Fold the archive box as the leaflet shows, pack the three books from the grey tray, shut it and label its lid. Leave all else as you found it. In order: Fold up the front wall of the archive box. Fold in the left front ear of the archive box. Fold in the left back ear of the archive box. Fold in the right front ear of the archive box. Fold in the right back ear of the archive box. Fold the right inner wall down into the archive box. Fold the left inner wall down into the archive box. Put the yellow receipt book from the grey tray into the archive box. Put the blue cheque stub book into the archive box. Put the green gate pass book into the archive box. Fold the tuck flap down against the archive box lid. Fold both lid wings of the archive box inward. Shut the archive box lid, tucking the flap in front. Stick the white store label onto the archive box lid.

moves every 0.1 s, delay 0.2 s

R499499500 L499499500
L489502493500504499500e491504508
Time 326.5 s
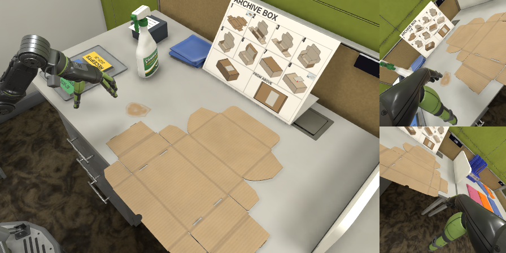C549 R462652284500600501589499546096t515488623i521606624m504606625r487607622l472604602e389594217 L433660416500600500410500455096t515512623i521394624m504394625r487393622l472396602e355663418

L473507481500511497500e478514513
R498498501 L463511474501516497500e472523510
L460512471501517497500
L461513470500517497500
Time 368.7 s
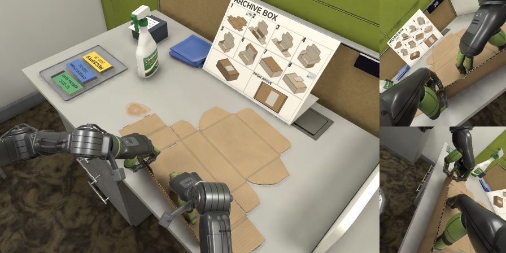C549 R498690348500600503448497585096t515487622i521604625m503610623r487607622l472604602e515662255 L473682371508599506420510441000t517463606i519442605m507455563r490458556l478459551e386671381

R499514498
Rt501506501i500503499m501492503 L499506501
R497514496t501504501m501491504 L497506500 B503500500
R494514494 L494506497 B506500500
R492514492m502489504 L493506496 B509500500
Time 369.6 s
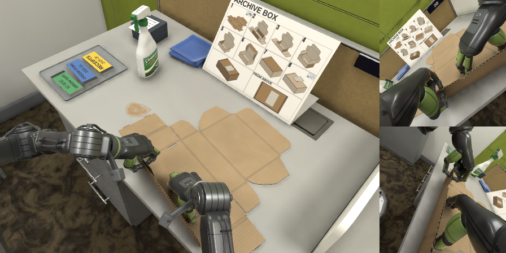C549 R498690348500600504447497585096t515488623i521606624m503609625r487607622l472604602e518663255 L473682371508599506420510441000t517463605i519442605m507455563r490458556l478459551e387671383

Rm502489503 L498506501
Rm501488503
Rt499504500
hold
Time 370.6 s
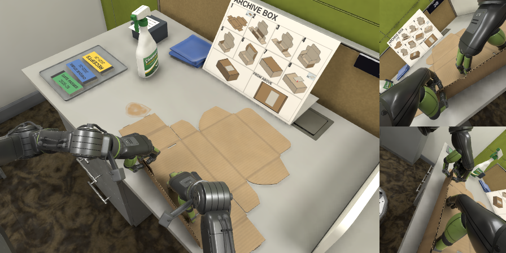C549 R498690348500600504448496585096t515489622i521606624m504608625r487607622l472604602e519663256 L473682371508599505420510441000t517463605i519442605m507455563r490458556l478459551e388672384

R501502500499500500500 L500501501
R500510498495499499500 L499504501500500501500t503484490i503514492r500499499
R500516495493498498500m500498500 L498505500500501502500
R500517494493499498500t500499500m500500501
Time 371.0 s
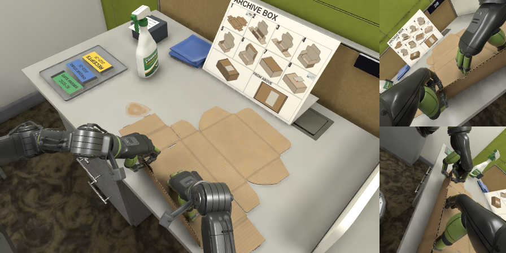C549 R498689349499600505448495585096t515491623i521606624m506598627r487607622l472604602e519663255 L473682371509599505420510441000t517463605i519442606m507455563r490458556l478459551e388672384

Rm500500501
R500516496494499499500t501497500m500501501 L500505501
Rm500501502
Rt501498499m501502502
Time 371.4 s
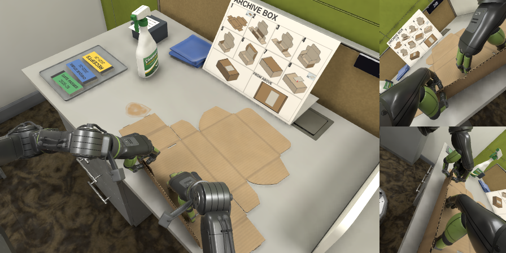C549 R498690348500600504448497585096t514491623i521606624m504601625r487607622l472604602e519663255 L473682371508600506420510441000t517464605i519442605m507455563r490457556l478459551e388672384

R500514497t501498499m501503502 L499504501t502487493i502511494
R501509499t501499499m501504502 L497500502t501496498i501504498
R501502501t502501500m501505502 L494495504t500501500i500499500
R501496503t500500501m500505501 L492487506t500504501i500497500
R502491505t499498501 L491480507t500501500i500499500
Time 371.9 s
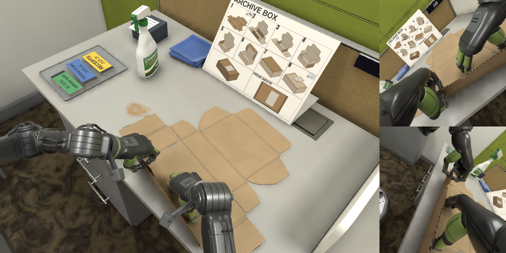C549 R499690348500600503447497585096t515489623i521606624m505603625r487607622l472604602e519663256 L472682371508600505419509442000t518464606i519442605m507455563r490457556l478459551e388672384

R504488507 L493477511t500502499i500498500
R506488509m499500499 L498475516499501501500t499509500i498491501m500501503r500501502l500501502
R508489511m499499499 L504477522t498519506i497479508m500501506r500503503l500501504
R508491512 L509479527t497516506i497482507m500500506r500502506l500501503
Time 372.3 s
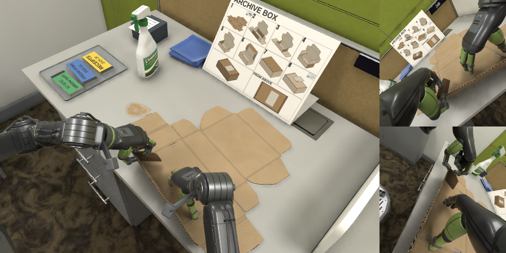C549 R500687350500600499447501585096t515488623i521606624m505607626r487607622l472604602e520660260 L469675375507600505419509442004t518466606i519440605m507455563r490457556l478459551e387668387

R510493512 L513485529500504500500t498511504i498489504m500500506r500501504l501501505
R511495512 L515490528500509500500t499506501m500500505
R513497512 L514495524501514499500t500503500i500498500r500500502l501501504
R514499510500501500500 L513499520501517499500m500500502r500500502l500500502
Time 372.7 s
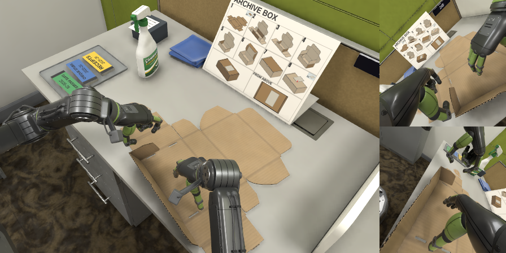C549 R504683355501600498447502585096t515488623i521606624m504606626r487607622l472604602e520657266 L473666386506600504417507444032t515485611i515420613m507456570r490460561l478460555e389662391

R515500508501503500500 L511502517500518500500r500500502
R515501506501503499500 L510501515500518499500r500500502
R515503504500503499500 L509501514500518499500r500500502
R514504502500504500500 L508502515500519499500
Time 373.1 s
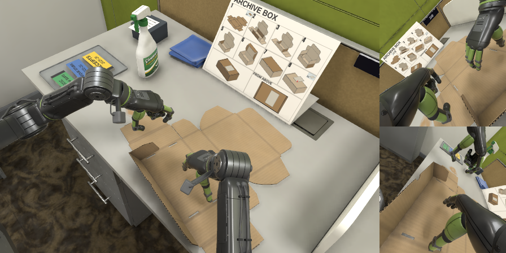C549 R510683360500600499448501586096t515488623i521606624m504606626r487607622l472604602e520655270 L479666396507600503406507466036t515488611i515418612m507456574r490460564l479461559e388659393

R514504500500504500500 L508502515500519499500
R513505499500504500500 L508502515500518500500
R510506498501503500500 L508502514500518500500
R508508497 L508502515500519499500
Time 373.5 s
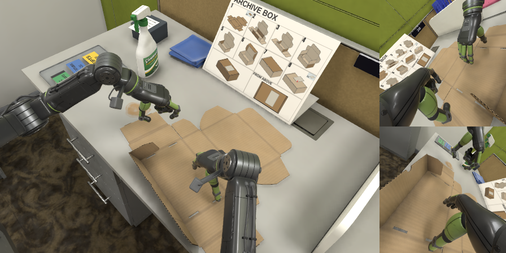C549 R517685362500600498453502588096t515488623i521606624m504606626r487607622l472604602e520654271 L483666403508600500401508494035t515488611i515418612m507456574r490460566l479461559e389656394

R506508497500501499500 L508505515500519499500
R504508498 L510510516501518500500
R502508498500500500500 L514517518501514501500
R501509498 L516523519501511501500i500500499
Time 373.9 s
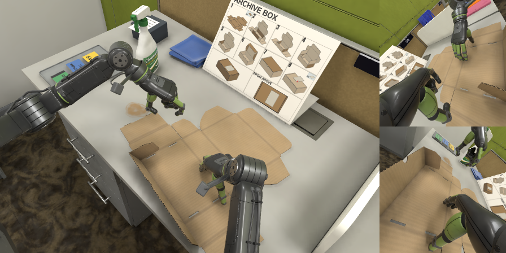C549 R521688361501600499456502590096t515488623i521606624m504606626r487607622l472604602e519656269 L487668410508600497403509522035t515488611i515418612m507456574r490460566l479461559e396652394

R501511498 L515524516501508500500
R501513499 L513522513501505500500
R500514498 L513521513501504501500
R500515498 L511518511501504501500
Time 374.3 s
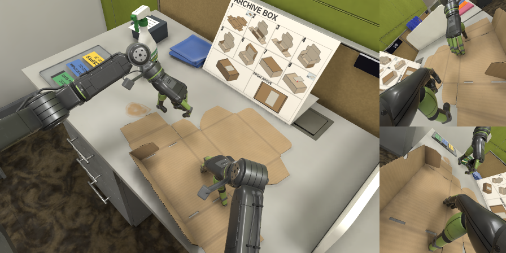C549 R521690361500600501456499590096t515488623i521606624m505607624r487607622l472604602e519657269 L493677418507600496408508539035t515488611i515418612m507456574r490460566l479461559e409647391

L506510506
Rm497500502
hold
Rm496500503
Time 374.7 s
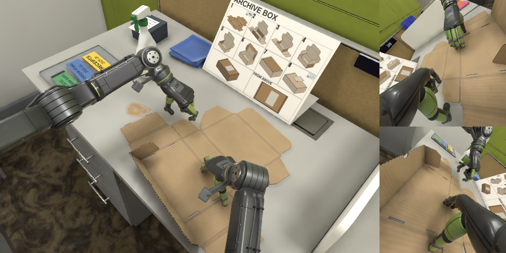C549 R522690361500600503455497589096t515487623i521606624m506606624r487607622l472604602e519657268 L498684422506600497410507544035t515488611i515418612m507456574r490460566l479461559e420640387

hold
Rm496500503
Rm495501502 L500500500
B500502498
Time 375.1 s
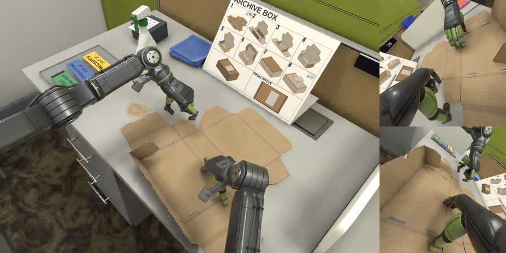C549 R521690361500600503455497589096t515487623i521606624m505606625r487607622l472604602e519657268 L498684422506600497410507544035t515488611i515418612m507456574r490460566l479461559e420640387

R501515498494500499500t500501500m495501502 L499501500500499500500 B500505496
L498501500 B500507494
R501515499494499498500t500501500 L497500501499498500500 B500509492
R502515499 L498500500499498500500 B500510490
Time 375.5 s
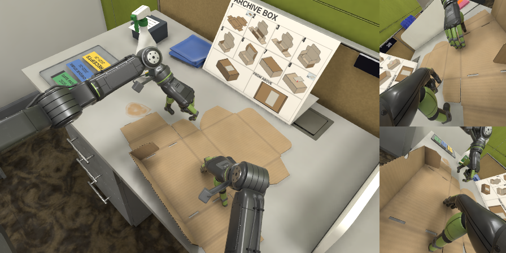C549 R521690361499600504455496589096t515488623i521606624m505606625r487607622l472604602e518657268 L498684422506600498410506544035t515488611i515418612m507456574r490460566l479461559e419641388

R502515499494499499500 L498501499500498500500 B499511489
R503515499494498499500m495501501 L498500499500498500500 B499513488
R503515499 L497500499500497500500 B500514487
R503515499494499498500t501501500m495500501 L497501500500497500500 B500515487
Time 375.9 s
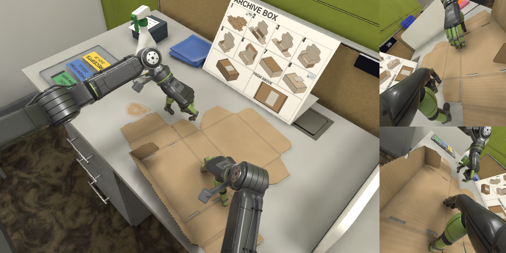C549 R521690361499600504455496589096t515488623i521606624m505607626r487607622l472604602e515657269 L498685422506600497410507544035t515488611i515418612m507456574r490460566l479461559e416644392

R503515499494498499500 L497501499500498500500 B500516486
R503515499494498499500t502502500 L497500499500497500500 B500516486
R503515500494499499500t502503501 L497500499500497500500 B500515486
R503515500494499499500t502504501m495500502 L498500499499498500500 B499515486
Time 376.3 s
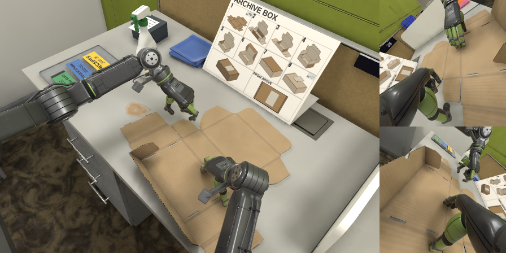C549 R521690361499600504455496589096t514487622i521606624m504607625r487607622l472604602e510656271 L498685422506600497410507544035t515488611i515418612m507456574r490460566l479461559e413647397

R503515499494499499500t502505501 L498500499499498500500 B499515486
R503515499494499499500t502505501 L498500499500497500500 B500514487
R502515499494499499500 L498501499 B500512489
R502515499494499499500t502503501 L499501499500498500500 B500511490
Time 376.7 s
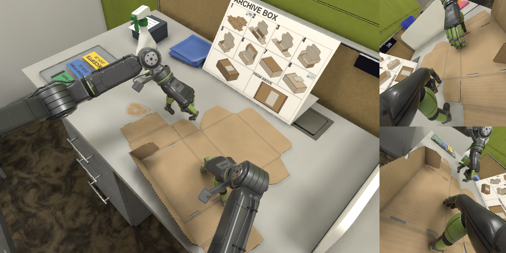C549 R521690361499600504456496590096t515489622i521606624m504607625r487607622l472604602e505655273 L498684422506600497411507544035t515488611i515418612m507456574r490460566l479461559e410650403

R502515499m495499501 L499500499 B500510491
R502515499494500499500 L499500500500499500500 B500508493
L499501500 B499506495
L500500499500499500500 B500503497
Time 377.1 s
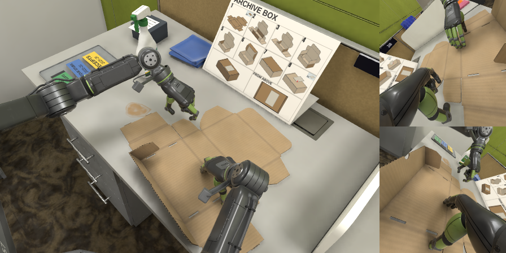C549 R521690361499600503455497589096t516490623i521606624m504607625r487607622l472604602e501654275 L498684422507600497411507544035t515488611i515418612m507456574r490460566l479461559e408652407

hold
R501515498495501499500
hold
Rm496499502
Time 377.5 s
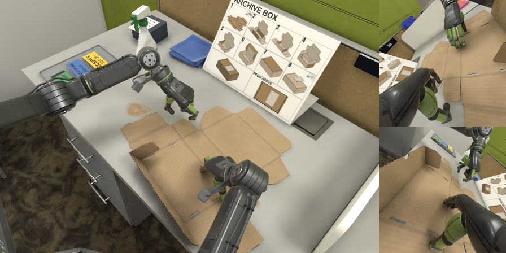C549 R521690361499600503456497590096t516490623i521606624m504607625r487607622l472604602e500654275 L498684422507600497411507544035t515488611i515418612m507456574r490460566l479461559e408653408

Rt500502500
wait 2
Rt500501500
Rm496498502
Rt499501500
R501500500500500500500
R501502500499500500500m496498502
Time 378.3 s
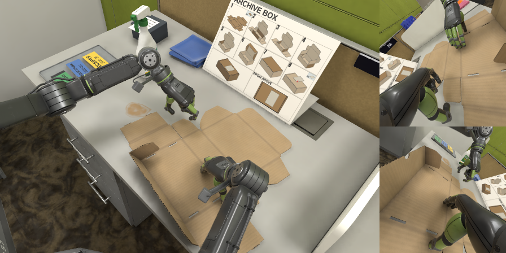C549 R521690361500600503455497589096t516491623i521606624m504607625r487607622l472604602e500654275 L498684422507600497411507544035t515488611i515418612m507456574r490460566l479461559e408653408

R500510499496501499500m500499500
R498515496494502498500t498500500m502500499
R498515495t499499500m502500499
R499515496495500500500
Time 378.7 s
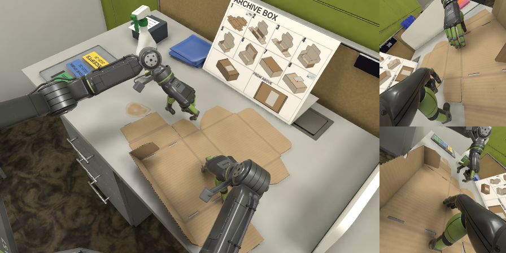C549 R522690361500600504456497590096t515491623i521606624m501606625r487607622l472604602e500654275 L498685422507600497411507544035t515488611i515418612m507456574r490460566l479461559e408653408

Rt501499500m503498501
Rt501500500m503498502
Rt501501500
Rm503498503
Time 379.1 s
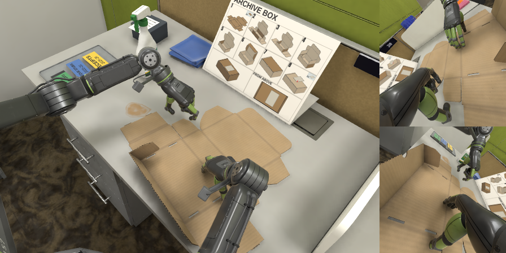C549 R522690361501600502457498590096t515491623i521606624m502608624r487607622l472604602e500654275 L498685422507600497411507544035t515488611i515418612m507456574r490460566l479461559e408653408

Rm503497503
Rm504496503
hold
Rm503496503
Rm503495503
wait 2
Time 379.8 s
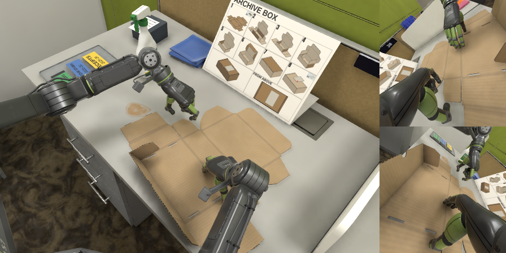C549 R522690361501600503457498590096t516492623i521606624m504608625r487607622l472604602e500654275 L498685422507600497411507544035t515488611i515418612m507456574r490460566l479461559e408653408

Rm503494503
hold
hold
hold
Rm503493502
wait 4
Rm504493502
hold
Rm504492502
hold
hold
hold
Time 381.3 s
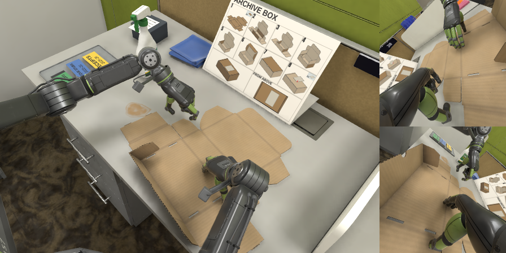C549 R522690362500600503457497590096t516491623i521606624m504607625r487607622l472604602e500654275 L498685422507600497411507544035t515488611i515418612m507456574r490460566l479461559e408653408

L502505502500501500500
Rt499501500 L504510505
Rm503491502 L505513503500501500500
L503513501
Rt499501501 L501512499
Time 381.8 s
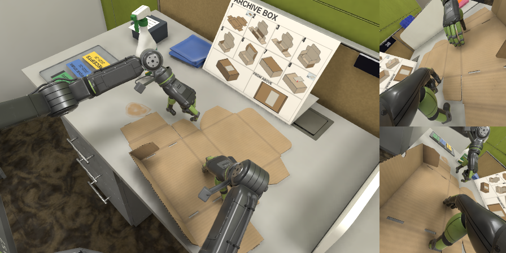C549 R522690362501600503457497590096t516491622i521606624m504607625r487607622l472604602e500654275 L499688423507600497411507545035t515488611i515418612m507456574r490460566l479461559e409652408

Rm503491503 L501510497
L503505495
Rm503491503 L504501494
L504500493
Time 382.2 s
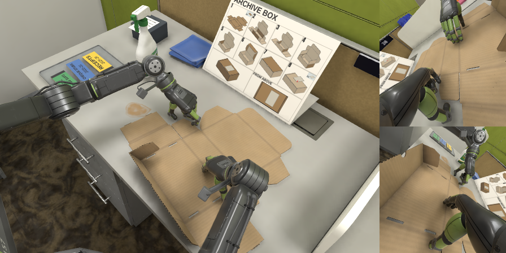C549 R522690362501600503457498590096t516491623i521606624m504607625r487607622l472604602e500654275 L500693423507600497411507546036t515488611i515418612m507456574r490460566l479461559e410654406

L504500493
hold
Rt499501500 Lt501499499
hold
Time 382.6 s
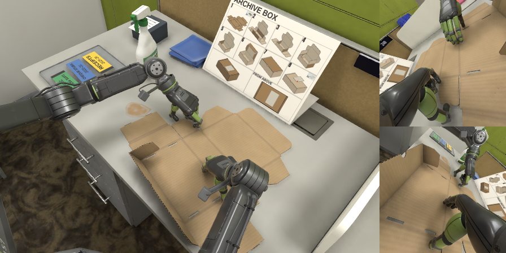C549 R522690362501600503457497590096t516491623i521606624m504607625r487607622l472604602e500654275 L502693421506600498411507545037t514489612i515418612m507456574r490460566l479461559e411654405

Rm503491503 L502500497499500500500t502498499
L502500497
hold
Lt502497499
hold
Rm503490503 L502501497
Rt499502501 L502502497t503497499
L502503496
Rt499502500
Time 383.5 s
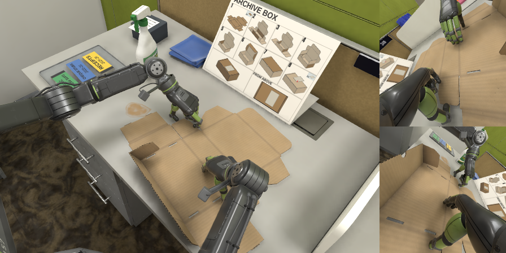C549 R522690362500600504457497590096t516491623i521606624m504606625r487607622l472604602e500654275 L501693421506600497411507545036t514488611i515418612m507456574r490460566l479461559e412654405

Rm504491502 Lt503497500
Rt499501500
Rt499502501
Lt503496500
L503501496
